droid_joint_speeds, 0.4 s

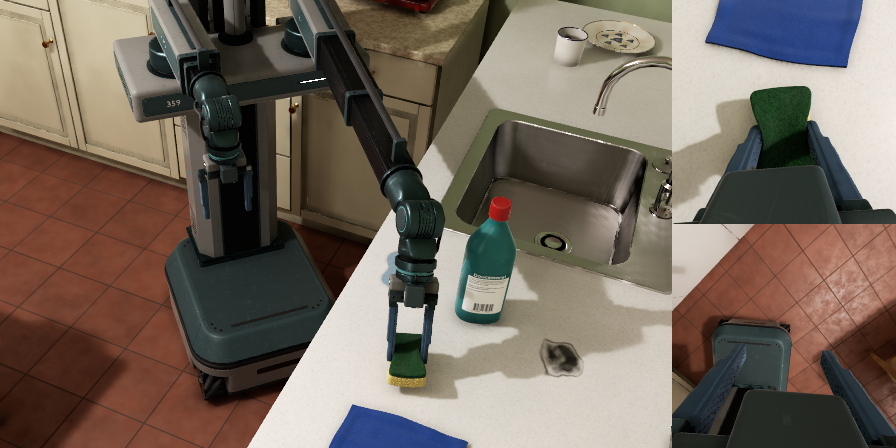R joints 0 5 16 0 -90 0, 472 -172 928, 0 0 -100, -1 -100 0, 79. L joints -8 222 226 9 -63 -19, 991 2 955, 42 -21 -88, -43 -90 1, 45. Torso joints 677. Camera 1739 -471 1971, -70 31 -64, 37 93 4

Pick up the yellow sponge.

[0.00, 0.000, 0.000, 0.00, 0.00, 0.00, 0.01, -0.07, -0.074, -0.074, -0.25, 0.05, 0.55, 0.45, 0.000]
